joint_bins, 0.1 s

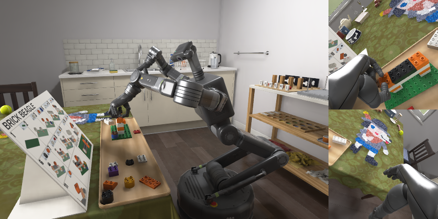R joints 146 62 -79 120 -87 98 -121, 473 -244 206, 0 0 -100, 100 0 0, 96, tips 15 -12 123, 21 106 124, 4 106 125, -13 107 122, -28 104 102. L joints 137 51 -100 110 74 -77 68, 600 206 88, 1 -2 -100, -99 -10 -1, 8, tips 18 -30 107, 18 -62 108, 6 -45 63, -10 -42 56, -22 -42 51. Torso joints 67. Base. Camera 507 1195 403, -13 -96 -27, -99 14 -2

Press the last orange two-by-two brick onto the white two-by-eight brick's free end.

128 128 128 128 128 128 128 255 128 128 128 128 128 128 128 128 128 128 128 128 128 128 128 127 128 128 128 126 129 129 0 128 128 128 128 128 128 128 128 128 128 128 128 128 128 128 128 128 128 128
